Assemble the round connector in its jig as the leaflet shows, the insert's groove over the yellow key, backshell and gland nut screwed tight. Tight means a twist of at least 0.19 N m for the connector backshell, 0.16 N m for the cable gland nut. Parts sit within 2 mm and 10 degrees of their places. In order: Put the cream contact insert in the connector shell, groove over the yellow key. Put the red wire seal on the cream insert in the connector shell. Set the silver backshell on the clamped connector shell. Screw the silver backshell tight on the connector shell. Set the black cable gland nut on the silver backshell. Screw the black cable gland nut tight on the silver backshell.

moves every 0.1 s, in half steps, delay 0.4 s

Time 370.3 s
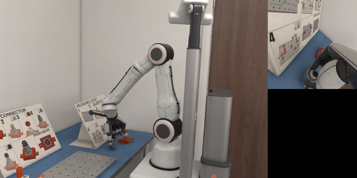C508 R472635632499600500524500597018t521539676i521594678m509562592r486558582l470558574e533500560

R549436585501546498500
R546438580501544498500
R544444573501540498500
R538458563501536496500
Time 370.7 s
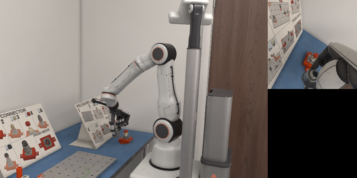C508 R478622643499600499550501587018t521539676i521594678m509563589r485560580l469559572e535500559

R532472555501530496500
R522494540502522499500
R512516518502512499500
R503522503502506499500
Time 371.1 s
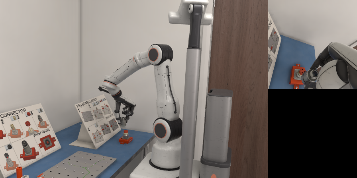C508 R488609662499600499577502564018t521539676i521594678m509563589r485560580l469559572e531502567

hold
hold
hold
hold
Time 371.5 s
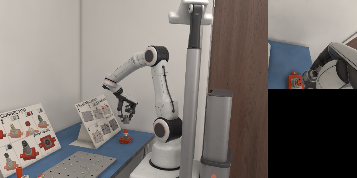C508 R491610667499600499583501556018t521539676i521594678m509563589r485560580l469559572e528503572

R501520498
R501540498
R501548498
R503542497
R502534499
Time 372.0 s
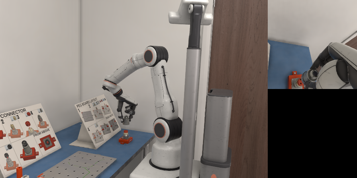C508 R491611667499600500583500555018t521539676i521594678m509563589r485560580l469559572e527503573

R501524498
R501510498
hold
hold
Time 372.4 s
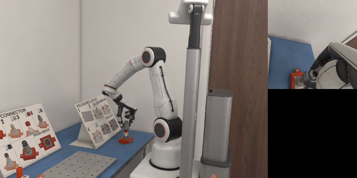C508 R491621667500600500583500555018t521539676i521594678m509563589r485560580l469559572e524505577

R501498498500498500500t501524494m500501500r500501499
R501500498500484500500
R500502500500470500500
R502502501500464500500
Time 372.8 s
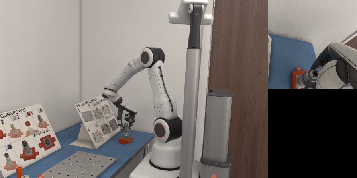C508 R491624667500600500583500555018t521539676i521594678m509563589r485560580l469559572e524505577

R502502499500462500500
R501500498500464500500
R501500498502464501500
R501500498501464502500
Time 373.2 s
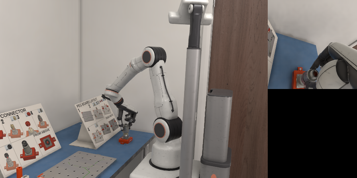C508 R491625667500600500571500570019t521539676i521594678m509564589r486561579l469559572e527504574

R503500497499464502500
R502502499500464500500
R501502498502466501500
R501500498502480501500
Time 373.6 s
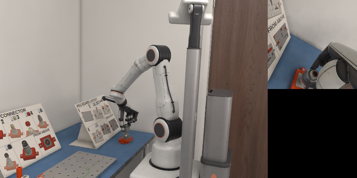C508 R491625667500600500552500586019t521539676i521594678m509564589r486561579l469559572e530502570

hold
hold
hold
hold
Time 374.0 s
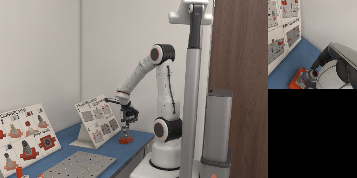C508 R491626667500600499528501596019t521539676i521594678m509564589r486561579l469559572e535501566

R500502500
R500506500
R501510498
R501510498
R501510498
R501508498
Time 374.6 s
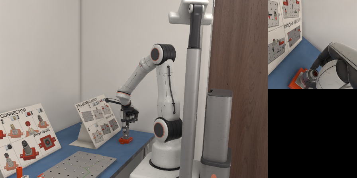C508 R491626667500600500527500596019t521539676i521594678m509564589r486561579l469559572e535501566

R500504500
R501504498
R501506498
R501498498
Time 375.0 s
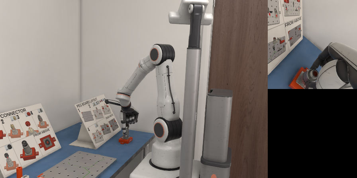C508 R491629667500600500527500596018t521539676i521594678m509564589r486561579l469559572e534501567

hold
hold
hold
hold
hold
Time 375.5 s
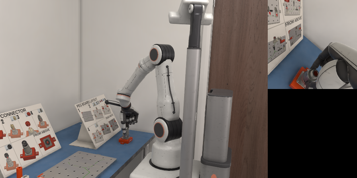C508 R491629667500600500527500596018t521540676i521594678m509564589r486561579l469559572e534501567

R501500498500502500500t501522494
R501500498500516500500
R501502498500532500500t501521494i504477493
R501502498500550500500t502520494
R501500498500562500500i504478494
R500502500500566500500
R500502500498568499500t503519495
R500502500498568499500
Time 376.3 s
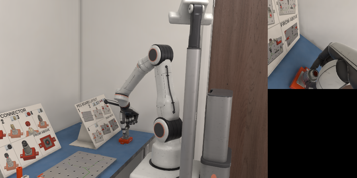C508 R491629667500600500539500592018t520540676i521594678m509564589r486561579l469559572e532502569

R500502500498568499500
R501502498498568499500
R501502498498570501500
R501504498498568501500
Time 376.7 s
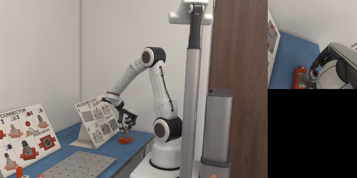C508 R491629667499600501582500557018t519539676i523594678m509564589r486561579l469559572e521507580

R501504498498566501500t504519495i501479494
R501502498498568501500
R501502498498568501500
R501502498498568501500
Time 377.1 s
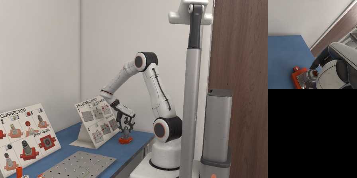C508 R491629667499600501599500515018t519539676i523594678m509564589r486561579l469559572e516512588

R501502498499568502500
R501502496499568502500
R501502496499568502500
R501502496499568502500
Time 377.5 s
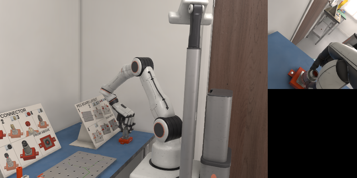C508 R491629667500600500591500458019t521539676i521594678m509564589r486561579l469559572e512521601

R501500496499568504500
R501502496499568504500
R501500496499566502500
R501500498499558502500
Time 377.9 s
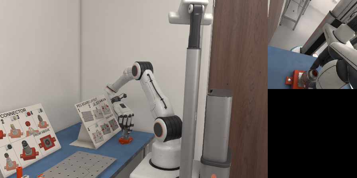C508 R491629667501600501563500422019t522539676i521594678m509564589r486561579l469559572e514525607

R501500498499534504500
hold
R501500496501500502500
hold
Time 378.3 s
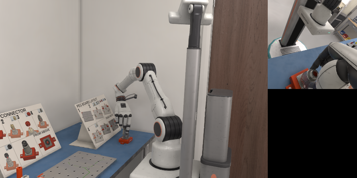C508 R491629667501600500517500401019t522538676i521593678m509564589r486561579l469559572e519526611

hold
R501498498500500500500
hold
hold
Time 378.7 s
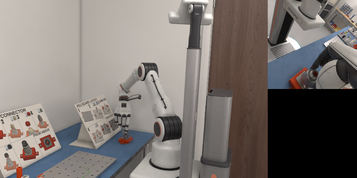C508 R491629667500600500502500400019t522538676i521593678m509564589r486561579l469559572e521526611

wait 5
R501500498500498500500t501518495i503483495
R501500498500490500500t500508498i501493498
R499498496500468500500t500499500i500501500
R499498496500444500500t500499500
R499498496500422500500t499499500i500502500
R501498498501404498500t499499500i500502500
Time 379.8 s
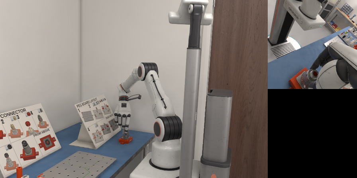C508 R491629667500600500503500400019t522538676i521593678m509564589r486561579l469559572e521526611

R501496498501398496500t500498500i500503500
R501496498501398496500t500498500
R500496500502396499500t500499500m500499504r500499502l500499502
R500496500502394499500i500501500m500498509r501495505l501497507
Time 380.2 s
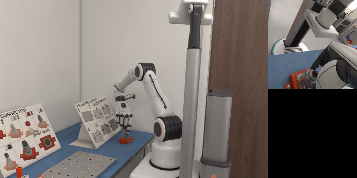C508 R491629666498600500550500413023t522535676i521595678m509564589r486561579l469559572e515525607

R501496498503396497500m500497511r500498508l501498505
R501496498503396497500m500499508r500499505l502497505
R501494498502396499500m500501507r500500503l501499506
R501496498502398501500m500500503r500500503
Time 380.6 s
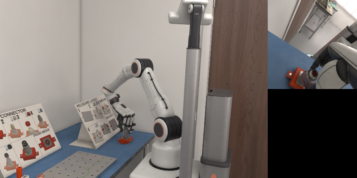C508 R491629667498600499597502475025t522534676i521598678m509563591r486560581l469558573e514516594

R501496498502398501500m499500503r500500503l500501504
R501496498502400501500m499500502r500500503l500500502
R501496498502404501500r500500503
R501498496504414501500m500501501r500500503
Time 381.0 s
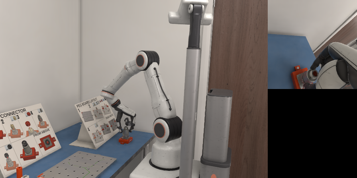C508 R492629667499600499590501543025t522534676i521599678m509561602r486557587l470555580e520508582

R503496497503448503500
R502496499503482503500
hold
hold
